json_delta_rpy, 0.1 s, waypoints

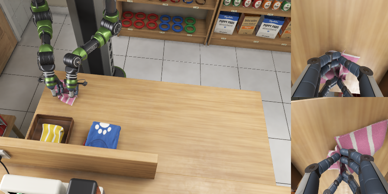R 489 -22 33, -1 18 -98, -100 -7 -1, 0, tips 0 -7 142, 12 10 144, -12 8 145. L 481 66 34, -1 -7 -100, 100 7 -2, 0, tips 0 5 142, 12 -5 143, -12 -8 145. Base. Camera 1303 588 1356, -55 -6 -83, -17 99 4

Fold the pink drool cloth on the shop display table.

{"right": {"position": {"x": -0.7, "y": -0.9, "z": -11.9}, "rotation": {"roll": 1.1, "pitch": 0.3, "yaw": 0.0}, "thumb": {"thumb_x": 0.0, "thumb_y": 13.4, "thumb_z": -6.8}, "index": {"index_x": 0.0, "index_y": -11.6, "index_z": -4.9}, "middle": {"middle_x": 0.0, "middle_y": -11.2, "middle_z": -5.8}}, "left": {"position": {"x": -1.1, "y": 0.6, "z": -12.3}, "rotation": {"roll": 0.9, "pitch": 0.9, "yaw": 0.0}, "thumb": {"thumb_x": 0.0, "thumb_y": -12.7, "thumb_z": -6.9}, "index": {"index_x": 0.0, "index_y": 9.1, "index_z": -4.1}, "middle": {"middle_x": 0.0, "middle_y": 11.5, "middle_z": -5.1}}, "base": {"forward": -0.2, "left": 0.7, "turn_left": 0.0}}
